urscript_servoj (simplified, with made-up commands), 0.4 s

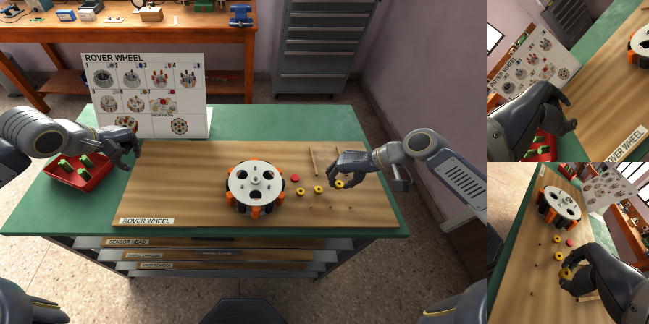R joints 72 68 -93 83 101 -64 -62, 472 -291 64, 0 0 -100, 42 91 0, 18, tips 15 30 124, 24 63 126, 6 63 125, -10 41 58, -22 41 53. L joints 79 82 -89 109 72 -57 17, 474 296 173, 0 0 -100, -96 26 0, 17, tips 15 -25 124, 15 -69 126, 6 -43 74, -10 -40 66, -21 -39 59. Torso joints 603. Base. Head 0 52. Camera 109 0 637, 61 0 -79, 0 -100 0
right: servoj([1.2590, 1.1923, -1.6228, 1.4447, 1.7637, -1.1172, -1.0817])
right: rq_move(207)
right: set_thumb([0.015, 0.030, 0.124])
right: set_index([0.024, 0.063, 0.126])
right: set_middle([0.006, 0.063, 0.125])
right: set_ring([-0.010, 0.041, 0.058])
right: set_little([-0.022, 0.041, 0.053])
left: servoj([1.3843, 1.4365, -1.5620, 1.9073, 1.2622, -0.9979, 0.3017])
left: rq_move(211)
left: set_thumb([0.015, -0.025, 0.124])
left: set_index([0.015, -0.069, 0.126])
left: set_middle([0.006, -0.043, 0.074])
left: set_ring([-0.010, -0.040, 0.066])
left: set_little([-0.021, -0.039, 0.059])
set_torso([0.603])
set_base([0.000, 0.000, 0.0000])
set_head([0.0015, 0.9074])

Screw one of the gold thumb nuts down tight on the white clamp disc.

right: servoj([1.0773, 1.2969, -1.5117, 1.4069, 1.8838, -1.3116, -1.1905])
right: rq_move(246)
right: set_thumb([0.017, 0.047, 0.118])
right: set_index([0.022, 0.054, 0.122])
right: set_middle([0.006, 0.054, 0.122])
right: set_ring([-0.010, 0.042, 0.056])
right: set_little([-0.022, 0.042, 0.051])
left: servoj([1.3824, 1.4340, -1.5647, 1.9033, 1.2603, -0.9957, 0.2999])
left: rq_move(210)
left: set_thumb([0.014, -0.025, 0.124])
left: set_middle([0.006, -0.043, 0.075])
left: set_ring([-0.010, -0.041, 0.066])
left: set_little([-0.021, -0.039, 0.060])
set_torso([0.604])
set_base([0.000, 0.000, 0.0002])
set_head([0.0028, 0.9068])
